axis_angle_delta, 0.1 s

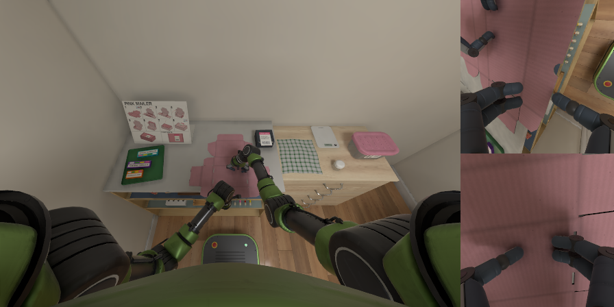R 556 -51 863, 0 -4 -100, -3 -100 4, 39, tips 0 -28 128, 12 28 131, -12 28 131. L 389 37 895, 54 8 -84, -83 -12 -54, 40, tips 0 30 130, 12 -28 131, -12 -28 131. Base. Head 0 57. Camera 102 0 1781, 54 0 -84, 0 -100 0

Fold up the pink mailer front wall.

right position: -0.2 -0.1 -0.9; rotation: -0.84 0.51 -0.17 0.4; gripper: 4.0; thumb: 0.0 -0.1 0.1; index: 0.0 0.0 0.0; middle: 0.0 0.0 0.0
left position: 0.0 0.0 0.0; rotation: -0.98 0.15 -0.15 0.1; gripper: 4.1; thumb: 0.0 0.0 0.0; index: 0.0 0.0 0.0; middle: 0.0 0.0 0.0
base: 0.0 0.0 0.0
head: 0.1 0.0
